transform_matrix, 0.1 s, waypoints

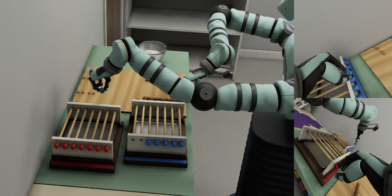R 456 132 115, 13 26 -96, 86 46 24, 14, tips 13 26 105, 20 53 106, 6 53 105. L 744 258 166, -2 -29 -96, -93 -34 12, 5, tips 13 -27 104, 13 -50 105, 6 -38 53. Base. Camera 328 1361 890, 19 -82 -54, -97 -25 4
right matrix: -0.499 0.857 0.128 0.456 0.851 0.457 0.257 0.132 0.162 0.237 -0.958 0.115; gripper: 0.014; thumb: 0.013 0.026 0.105; index: 0.020 0.053 0.106; middle: 0.006 0.053 0.105
left matrix: 0.360 -0.933 -0.017 0.744 -0.896 -0.340 -0.287 0.258 0.262 0.118 -0.958 0.166; gripper: 0.005; thumb: 0.013 -0.027 0.104; index: 0.013 -0.050 0.105; middle: 0.006 -0.038 0.053
base: 0.000 0.000 0.000

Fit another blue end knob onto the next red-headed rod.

right matrix: -0.519 0.846 0.123 0.481 0.840 0.478 0.257 0.134 0.159 0.236 -0.959 0.116; gripper: 0.016
left matrix: 0.393 -0.919 -0.023 0.738 -0.857 -0.357 -0.372 0.268 0.334 0.166 -0.928 0.166; gripper: 0.000; thumb: 0.015 -0.038 0.101; index: 0.015 -0.038 0.101; middle: 0.005 -0.037 0.053
base: 0.000 0.000 0.001
